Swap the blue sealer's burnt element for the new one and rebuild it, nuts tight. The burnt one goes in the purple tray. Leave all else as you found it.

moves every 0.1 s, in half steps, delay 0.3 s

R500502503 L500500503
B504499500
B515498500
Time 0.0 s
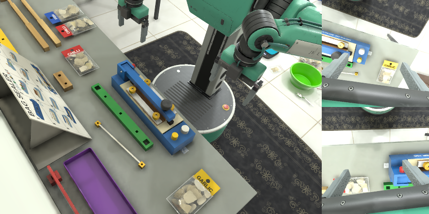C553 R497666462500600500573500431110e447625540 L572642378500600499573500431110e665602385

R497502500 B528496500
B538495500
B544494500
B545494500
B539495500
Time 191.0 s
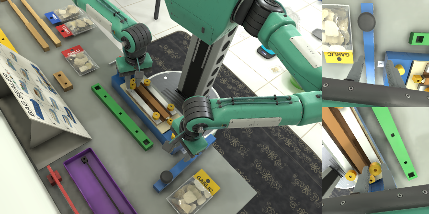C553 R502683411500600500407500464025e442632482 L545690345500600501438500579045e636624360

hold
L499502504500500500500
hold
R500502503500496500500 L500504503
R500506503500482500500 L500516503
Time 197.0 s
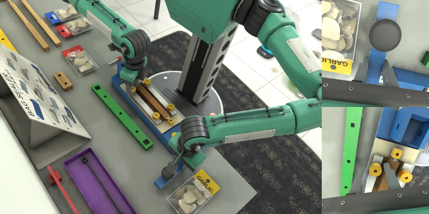C553 R502689410500600500522500598036e442636482 L545700343500600500430500572027e635628360

R500504503500384500500
R499500501500384500500
R500500503500384500500
R500500503500384500500
R500500503500400500464e500492500
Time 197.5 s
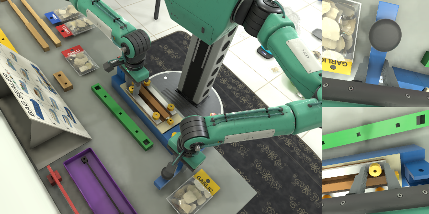C553 R502689410500600500415500553036e442635482 L545700343500600500430500572027e635627360

R500502503500482500500
R497502503499572501500
R497502503499610501500e499496499
R497502503500618500500 Le500504500
R497502503500618500500
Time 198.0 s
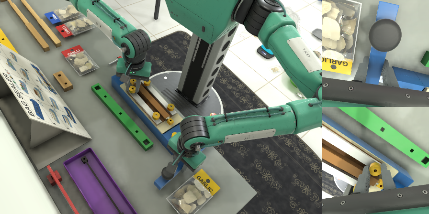C553 R502689410500600500404500529023e442636482 L545700343500600500430500572027e635626360

R497502503499618501500
R497502503499618501500
R497502503499618501500
R497502503500618500500e500502500
R497502503500618500500
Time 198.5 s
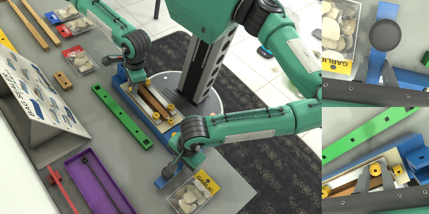C553 R502689410500600500483500599023e442636482 L545700343500600500430500572027e635627360

R497502503499618501500
R497502503500618500500e500500500
R497502503500618500500
R497502503500618500500
R497502503500618500500e501500499
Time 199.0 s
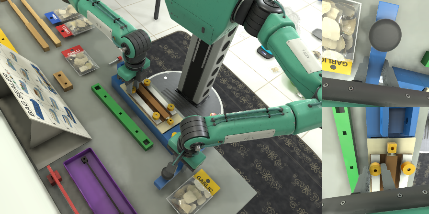C553 R502689410500600500581500558023e442638482 L545700343500600500430500572027e635627360

R497502503500618500500
R497502503500620500500
R497502503500620500500e501502499
R497502503500618500500
R497502503500618500500
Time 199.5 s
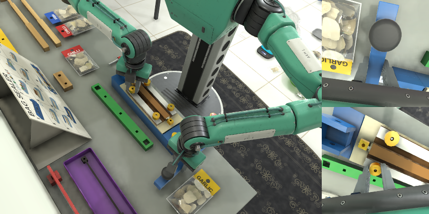C553 R502689410500600500587500452023e443640482 L545700343500600500430500572027e635627360

R497502503500618500500e500502500
R499502501500618500500
R499502501500618500500
R499502501500610500500e500504500
R499502501500568500500
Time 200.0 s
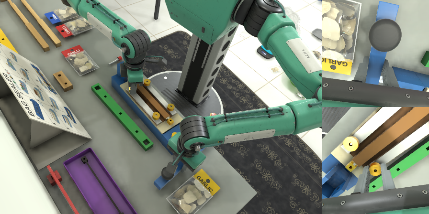C553 R502689411500600500495500400023e443641482 L545700343500600500430500572027e635627360

R499502501500524500500
hold
hold
R499502501500450500513
R499502501500400500500
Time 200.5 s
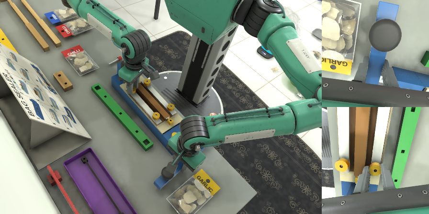C553 R502689411500600500445500417023e443642482 L545700343500600500430500572027e635627360

R500502503500384500500e500484497
R500500503500384500500
R500498503500384500500
R499500504500384500500
R499502504500384500500e500488500
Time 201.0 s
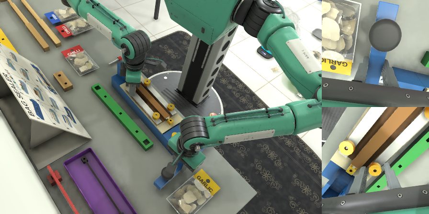C553 R502689410500600500523500403036e443641482 L545700343500600500430500572027e635628360

R500502503500382500500
R500502503500382500500
R500502503500384500500
R500500503500384500500e500484497
R500500503500384500500
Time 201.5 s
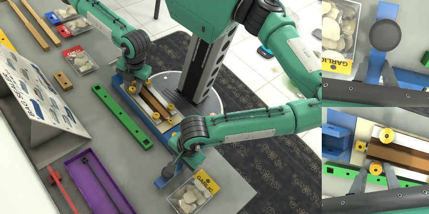C553 R502689410500600500598500479036e443639482 L545700343500600500430500572027e635627360

R500500503500384500500
R500500503500384500500
R500502503500384500500e500490500
R500502503500382500500
R500502503499382501500
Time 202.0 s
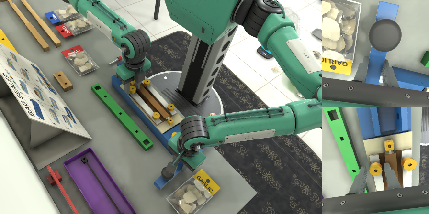C553 R502689410500600500562500578036e442638482 L545700343500600500430500572027e635627360

R500502503499384501500
R499500501500384500500
R500500503500384500500e500488497
R500500503500384500500 Le497500500
R500498503500384500500
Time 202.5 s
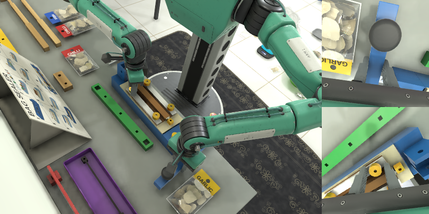C553 R502689410500600500456500590036e442637482 L545700343500600500430500572027e635627360

R500498503500384500500
R502504504500400500464
R500502503500482500500e501494499
R497502503500570500500
R497502503500610500500
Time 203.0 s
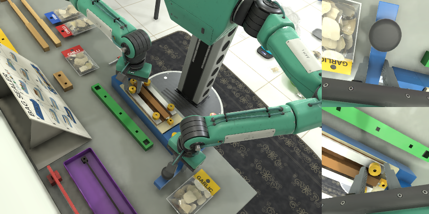C553 R502689410500600500400500505025e442636482 L545700343500600500430500572027e635627360

R499502501500618500500e500500500
R499502501500618500500 Le500502500
R499502501499618501500e500498500
R499502501499618501500 Le500500500
R497502503500616500500e499500501
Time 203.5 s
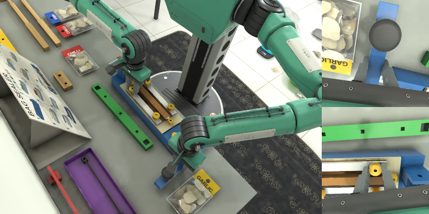C553 R502689410500600500443500582025e442636482 L545700343500600500430500572027e635627360

R497502503500616500500
R497502503499618501500
R497502503499618501500e500500500
R497502503499616501500
R497502503499616501500e500498500
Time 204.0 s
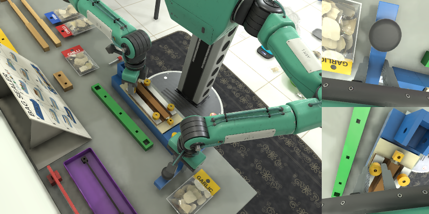C553 R502689410500600500549500587025e442638482 L545700343500600500430500572027e635627360

R497502503499618501500
R497502503499618501500e501500499
R497502503499616501500
R499502501500616500500e501502499
R499502501500618500500
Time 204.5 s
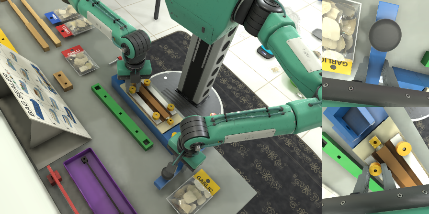C553 R502689410500600500600500494025e443639482 L545700343500600500430500572027e635626360

R499502501500618500500
R499502501500616500500e501502499
R499502501500616500500
R499502501500616500500
R499502501500616500500e501502499
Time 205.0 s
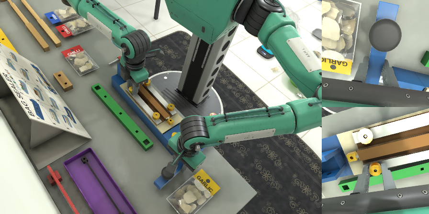C553 R502689411501600500538500407025e443641482 L545700343500600500430500572027e635626360

R499502501500610500500
R499500501500568500500
R499500501500522500500
R499500501500504500500
hold
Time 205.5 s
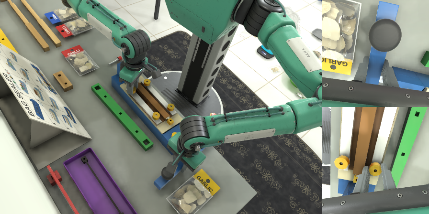C553 R502689411500600500446500416025e443643482 L545700343500600500430500572027e635626360

hold
R499500501500450500511
R499502501500402500500
R500502503501386501500e499484499
R502500504500386500500
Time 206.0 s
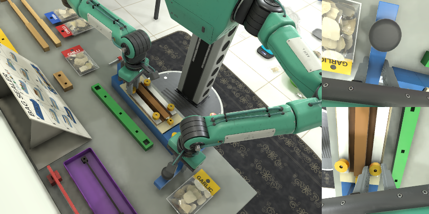C553 R502689410500600500458500409036e443643482 L545700343500600500430500572027e635626360

R500500503500386500500
R499502504500386500500
R500500503500388500500e499486499
R500500503500388500500
R500500503500386500500
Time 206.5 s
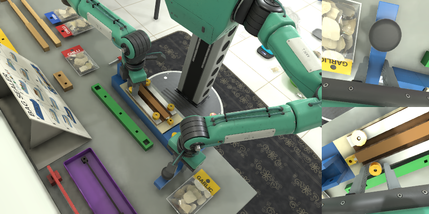C553 R502689411500600500561500421036e443641482 L545700343500600500430500572027e635626360

R500500503500386500500e501488499
R500502503500386500500 Le496498499
R500502503500386500500
R500502503500386500500e501486496
R499498501499386501500
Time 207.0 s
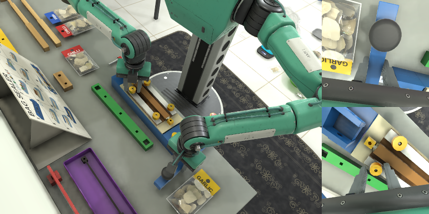C553 R502689411500600500599500517036e442638482 L545700343500600500430500572027e635626360

R500500503500386500500
R500500503500388500500
R500502503500388500500e501492499
R500502503500386500500
R500502503500386500500
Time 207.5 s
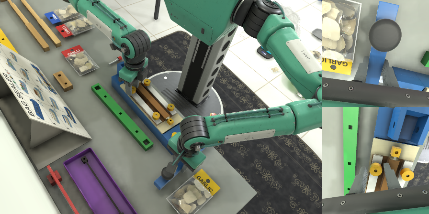C553 R502689410500600500530500595036e442637482 L545700343500600500430500572027e635628360

R500502503500386500500e499494501
R500500503500386500500
R500500503500386500500
R500502503499388499500e499492499
R500502503499402499464
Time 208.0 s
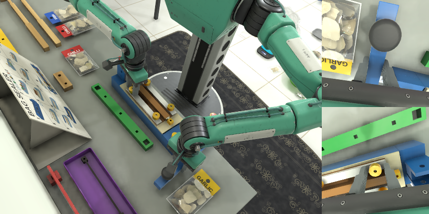C553 R502689410500600500429500571036e442636482 L545700343500600500430500572027e635626360

R500500503500480500500
R500498503500566500500
R497498503499602501500
R497498503499608501500e501492499
R497498503500610500500
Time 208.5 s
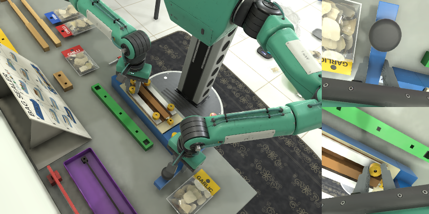C553 R502689410501600500408501539023e442636482 L545700343500600500430500572027e635628360

R497498503500610500500
R497498503500610500500e501500499
R499498501500610500500
R499498501500610500500
R499498501500608500500e501498499
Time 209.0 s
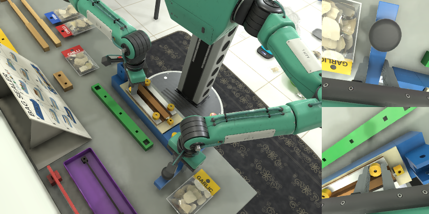C553 R502690410500600500487500599023e442637482 L545700343500600500430500572027e635627360

R497498503500608500500 Le500502500
R497498503500610500500e501498499
R497498503500610500500
R497498503500608500500e501496496
R499498501500608500500
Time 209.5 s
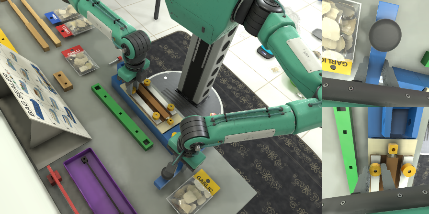C553 R502690411500600500579500562023e442638482 L545701343500600500430500572027e635627360

R499498501500608500500
R499498501500608500500
R497498503500610500500e501496499
R497498503499612501500
R497498503499612501500
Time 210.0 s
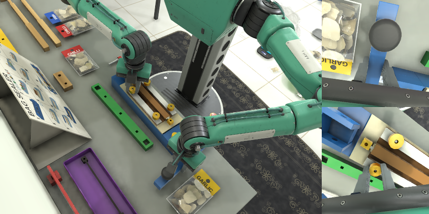C553 R502690411500600501590500456023e443640482 L545700343500600500430500572027e635628360

R499498501500614500500
R500498503500614500500e503502497
R500498503500612500500
R500500503500602500500
R500500503500566500500e500498500
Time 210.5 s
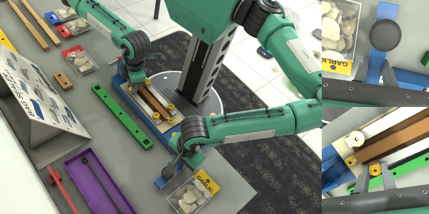C553 R502689410500600500517500401024e443641482 L545700343500600500430500572027e635627360

hold
hold
hold
R501500501499532501500
R501500501499556501500
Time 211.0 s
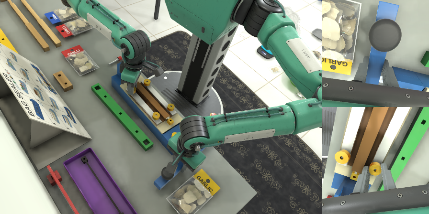C553 R502689411500600501469501405025e443642482 L545700343500600500430500572027e635627360

R500500503500540500500
R499500501
hold
hold
R499500501500500500512 L500488503
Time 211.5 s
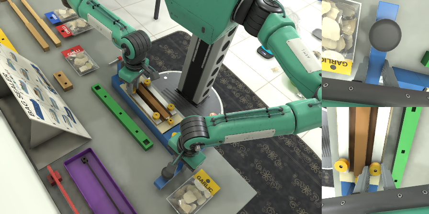C553 R502689411500600501445501417024e443643482 L545700343500600500430500572027e635627360

L500472503500498500500
L497450506501482501500
R502498504 L496432510501466501500
R502474504 L491418522503458503500
R499452507497496500500 L487416535504452504500
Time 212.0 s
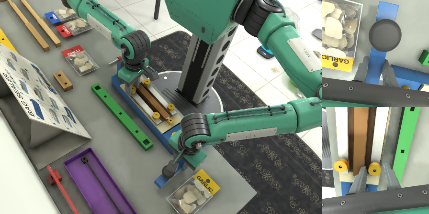C553 R502689410500600501444501417036e443643482 L545695343499600501426499567027e636625360

R493450526499484499500 L481424550502450504500e497466503
R487462550500470497500e473472532 L473438565502450504500
R478476580498458496500 L467454578502450504500e480478498
R475484602498450496500 L467468584502450504500e476474497
R474492612498446496500 L466480588500450506500e470472497
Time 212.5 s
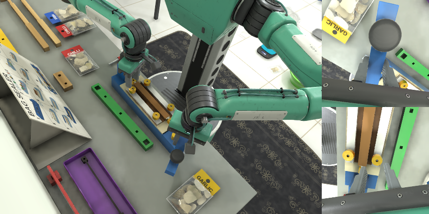C553 R501679416501600500455500411036e440637486 L540674354494600501404494527027e637619361

R473502613501444496500 L466494588500452506500
R470506613503444494500 L464498587500452506500
R471516612503444494500 L464502587500450506500
R474534609501442496500 L466506588499450504500e438476497
R476552600501442496500 L469510585497450506500e432474500
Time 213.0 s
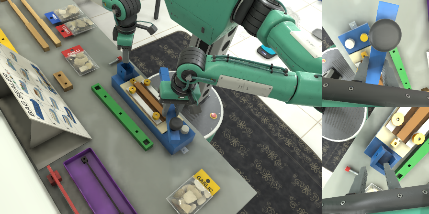C553 R493677445505600500505500400036e427638511 L531669378489599497403488480027e628614360

R481574577503446494500 L472520575497454506500e435484500
R488586552504450496500 L480530558499462504500e438494503
R494578527503462497500 L489534530500476503500e462502500
R501560511501478499500 L498532509
R503534503501490501500 L504518501
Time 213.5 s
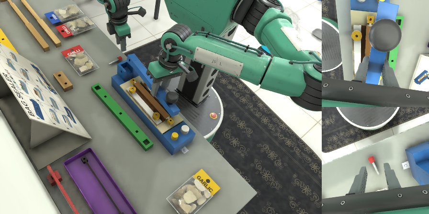C553 R486693468508600505555500416036e423647536 L522674399487599489421483441027e611610359

L504506501
hold
hold
hold
hold
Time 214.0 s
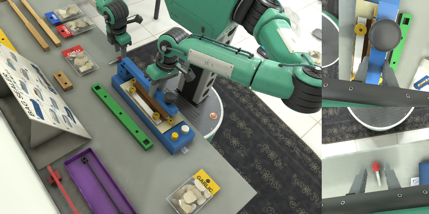C553 R486701469508599507563501422036e424651537 L522678400487599489424483438027e609611359

hold
R503500500
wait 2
R501502501
hold
R503508503 L501504501
R503520503499498499500 L501510501
R503528503499496499500 L501512501
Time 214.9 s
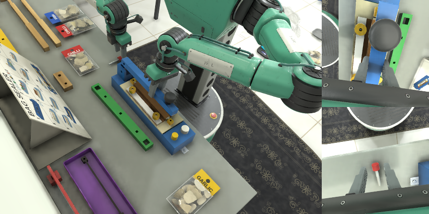C553 R486701469508599507563501422036e424651537 L522678400487599489424483438027e609611359

R500528503 L501510501
R500524503 L503510503
R501520501 L506512505
R501512501499500501464 L507512507503502497500
R501506501 L504510504508502488500
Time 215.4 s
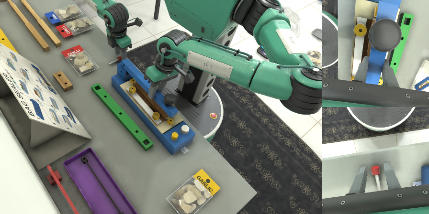C553 R486707469508599507564500423036e424654538 L522681399487599489424483438027e608613359

R501502501500500500500 L500508503512502484500
L499506501513502482500
L500504500512500487500
hold
L501500501500500500500
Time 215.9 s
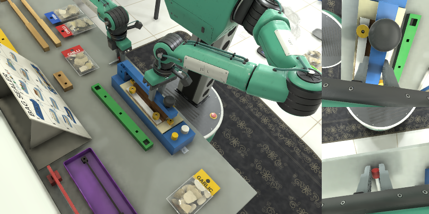C553 R487709469508599506564500423016e425655538 L522684400495600496422494437027e605615359

L501500501
hold
R501486501 L501504501
R501458501 L501512501
R501454501 L501516501
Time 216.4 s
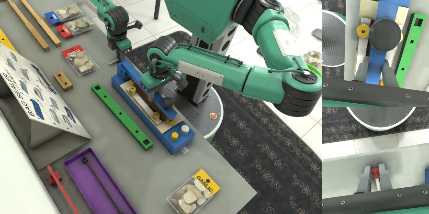C553 R487709469508599506564500423016e425655538 L522684400500600500422500437027e604615359

R501478501 L501516501
L499512504e493498502
L493508510e486492503
L492502512
hold
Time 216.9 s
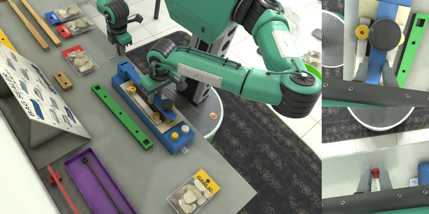C553 R487701469508599506564500423016e424652538 L522688400500600500422500437027e604617358

hold
hold
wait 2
R499502504
hold
hold
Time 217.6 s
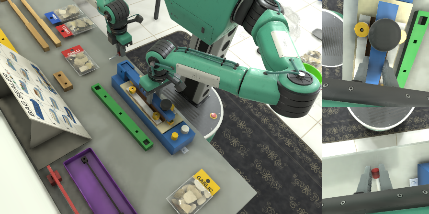C553 R487701469508599506564500423016e424652538 L521688401500600500422500437027e602616359

hold
R516484488499500501500 L497502506500500500518
R536462473497502503500
R553444456496502504500
R565430446495500506500 L501498501
R574426440496500507500 L503476500
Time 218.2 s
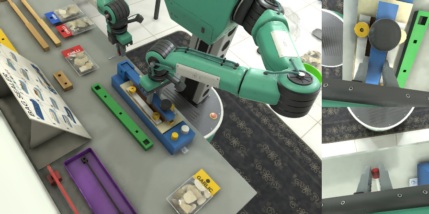C553 R489698467507600506564500423016e424651531 L521688401499600500422500437044e602616359

R574430440496502507500 L504452498500500500515
R566454449495502506500 L507436495
R552480461496500504500 L515430489
R530512479 L537428469e555468505
R510536495497500500500 L560434446e588474504
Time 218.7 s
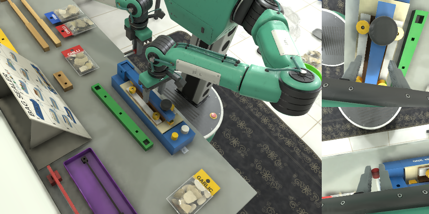C553 R508679452501600502563501422016e432641499 L521681401500600500422500437060e604612359

R501546501e498516509 L576452431e604494505
R500544503 L584472422e609512508
R499526501 L588490418e607520513
L588498418e603528518
L587500420e596528522
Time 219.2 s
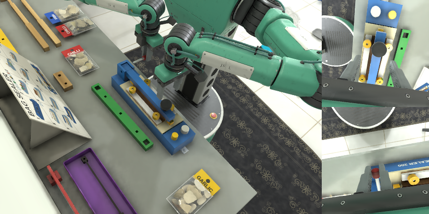C553 R513686448500600500563500422016e435645495 L536664387499600500422500437060e629610361

L583502424e585522526
L568502437
R500502503 L550502454
L526502478
L507500495
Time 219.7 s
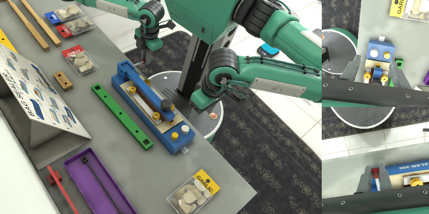C553 R513688448500600500563500422016e434645496 L560663365499600501422500437060e655617367

hold
hold
hold
hold
R497500500
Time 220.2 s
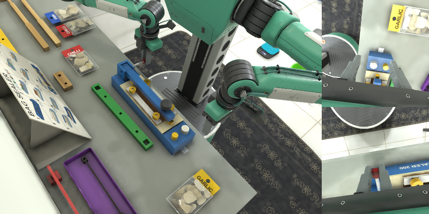C553 R513688448500600500563500422016e435645496 L565663360500600500422500437060e657618368

R493498496
R487500494
R485502492
hold
R497500500
hold
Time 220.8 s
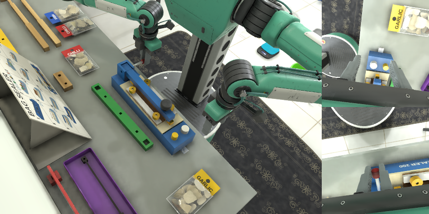C553 R511687446500600500563500422016e434645497 L565663360500600500422500437060e657618368

hold
R487502491
R472502480
R466502477
R469502477
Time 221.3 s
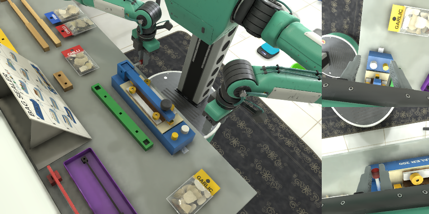C553 R509687445500600500563500422016e434645497 L565663360500600500422500437060e657618368

R475500483
R483500489
R491502495
hold
hold
